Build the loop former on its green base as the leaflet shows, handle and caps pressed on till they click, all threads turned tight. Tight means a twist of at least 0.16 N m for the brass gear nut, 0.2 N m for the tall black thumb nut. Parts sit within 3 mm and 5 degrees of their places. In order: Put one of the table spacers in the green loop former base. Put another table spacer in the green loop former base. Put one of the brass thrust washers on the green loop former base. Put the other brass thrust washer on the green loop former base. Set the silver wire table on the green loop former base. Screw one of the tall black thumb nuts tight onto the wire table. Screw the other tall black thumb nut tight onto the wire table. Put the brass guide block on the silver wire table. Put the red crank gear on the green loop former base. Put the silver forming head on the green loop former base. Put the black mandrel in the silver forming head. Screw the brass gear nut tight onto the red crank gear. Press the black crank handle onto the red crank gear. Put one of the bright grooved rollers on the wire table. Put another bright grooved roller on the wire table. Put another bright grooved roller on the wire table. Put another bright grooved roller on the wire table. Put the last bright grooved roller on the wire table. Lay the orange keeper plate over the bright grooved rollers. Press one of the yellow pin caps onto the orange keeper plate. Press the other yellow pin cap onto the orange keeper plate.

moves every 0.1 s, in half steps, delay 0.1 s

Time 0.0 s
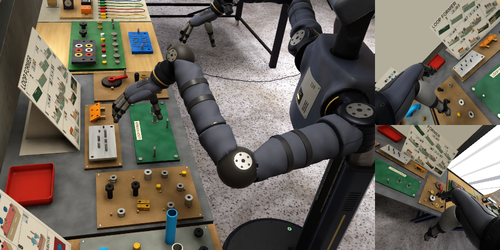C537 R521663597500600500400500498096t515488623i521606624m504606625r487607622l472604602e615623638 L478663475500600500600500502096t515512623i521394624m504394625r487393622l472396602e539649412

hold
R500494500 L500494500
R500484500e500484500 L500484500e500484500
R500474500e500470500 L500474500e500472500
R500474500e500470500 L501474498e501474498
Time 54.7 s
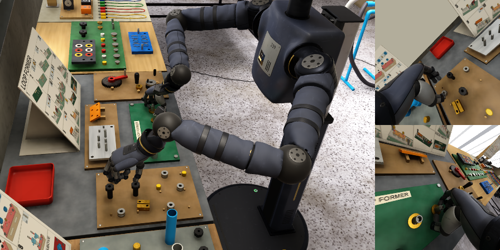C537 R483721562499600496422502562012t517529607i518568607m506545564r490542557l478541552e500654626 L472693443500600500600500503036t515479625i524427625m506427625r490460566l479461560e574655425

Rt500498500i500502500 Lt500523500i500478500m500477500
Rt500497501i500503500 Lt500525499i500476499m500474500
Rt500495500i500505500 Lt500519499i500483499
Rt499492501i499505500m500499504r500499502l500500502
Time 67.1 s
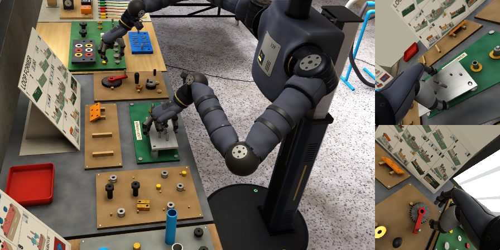C537 R436694614500600500407500463041t515518624i524575625m506575625r490540566l479539560e523632670 L493709518501600500598499520083t515501625i524402627m507404625r490458556l478458551e551676451

L501502503
L500502500
hold
L501500498
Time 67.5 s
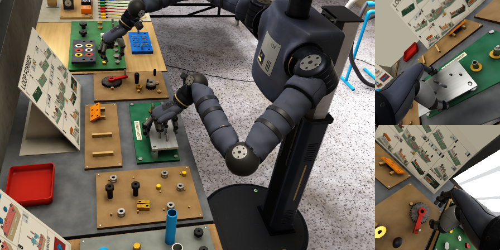C537 R436693614500600500407500463041t515518624i524575625m506575625r490540566l479539560e523632670 L493710518501600500598499520083t515501625i523402627m506404625r490458556l478458551e551676451

L503502497
hold
L502500501t499472500i500512502r500499500
L501498503
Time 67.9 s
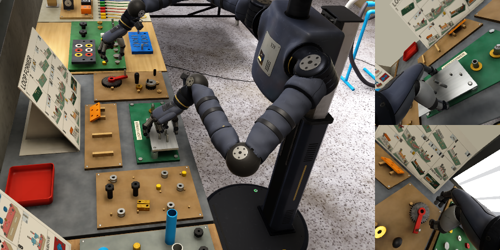C537 R436694614500600500407500463041t515518624i524575625m506575625r490540566l479539560e523632670 L493711518501600500598499520083t515501625i524402627m507404625r490458556l478458551e551677450

L500500504
L501502503
L500502500
L501502498
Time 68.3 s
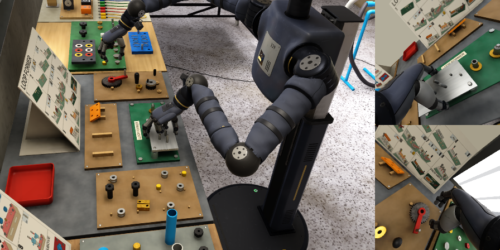C537 R436694614500600500407500463041t515518624i524575625m506575625r490540566l479539560e523632670 L493711518501600500598499520083t515501625i524403627m506404625r490457556l478458551e551677451

L503502499
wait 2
L502500501t500478500i500508501m499514499
Lt500493501i500503501m500505500
Lt500501500i500499500m500499500
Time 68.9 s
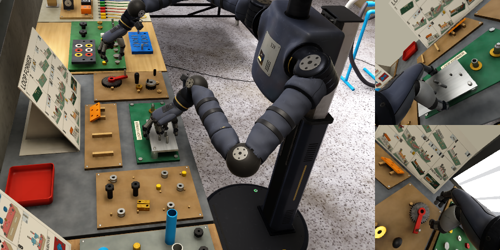C537 R436694614500600500407500463041t515518624i524575625m506575625r490540566l479539560e523632670 L493712518501600500598499520083t515501625i524402627m506403625r490457556l478458551e552677451

Lt500502500i500498500m500498500
Lt500503500m500497500
L500500500t500504500m500496500
Lt500506499i500497499m500495500r500501502l500501504
Li500495498r500502506l500501503
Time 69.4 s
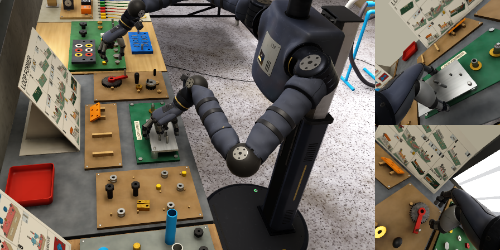C537 R436694614500600500407500463041t515518624i524575625m506575625r490540566l479539560e523632670 L493712518501600500598499520090t515505625i524400626m506399625r490457556l478458551e552677451

Li500493498r500500505l501502506
Li500493498r500501503l500501503
Li500495498r500500502l500500503
Lt500501500i500499500r500500502l500500502
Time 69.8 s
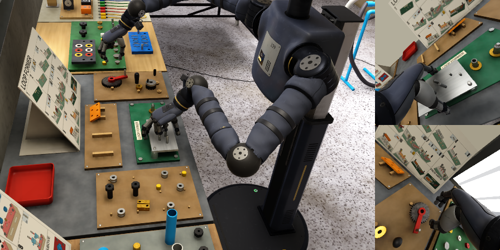C537 R437694614500600500407500463041t515518624i524575625m506575625r490540566l479539560e523632670 L493712518501600500598499520096t515510624i523395625m506396625r490459562l478460556e552677451

L500496500i500502501r500500502
L501478498r500500502
L499460493r500500502l501500501
L493450466499500502500r500500502
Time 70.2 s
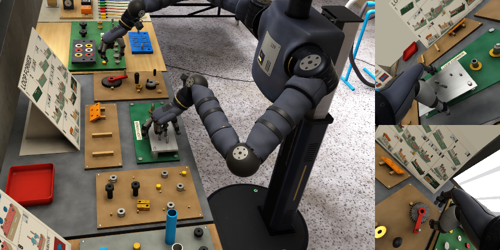C537 R437694614500600500407500463041t515518624i524575625m506575625r490540566l479539560e523632670 L493710518501600500598499520096t515511623i523395625m506396625r490459564l478461558e551677450

L488452447r500501501
L492468457r500501501e511472470
hold
hold
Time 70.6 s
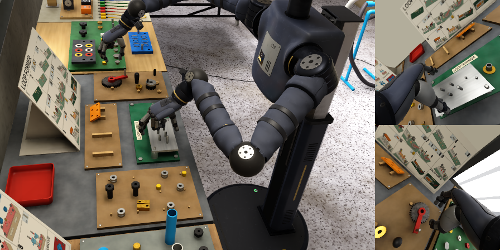C537 R437693614500600500407500463041t515518624i524575625m506575625r490540566l479539560e523632670 L491701510500600500598500520096t515511623i523395625m506396625r490460566l479460559e552671445

L499500502
L497500492t500497501i500504501m500504500
L488498456t500489501i500512501m500512500
L482494416t500488501i500512500m500512500
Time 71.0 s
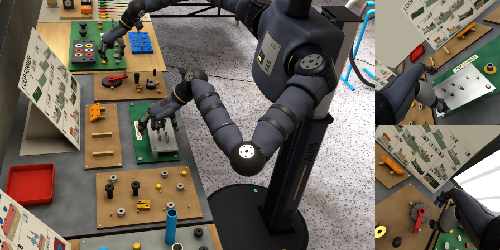C537 R436694614500600500407500463041t515518624i524575625m506575625r490540566l479539560e523632670 L491701510500600500598500520096t515510624i523397625m506397625r490460566l479460559e553671444

L478496395t500489500i500510499m500512500
L476498394t500491499i500510499m500512500
L475500396t500490500i500512500m500512500
L475498396t500488500i500513500m500512500e547470461
